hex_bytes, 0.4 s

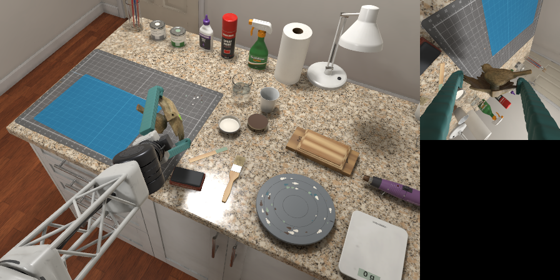R -114 855 762, 6 54 84, -45 -74 50, 162. Camera 1951, 1 78 62, 100 -2 0

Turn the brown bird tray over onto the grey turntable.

5925BC6BF80D858BA14A5
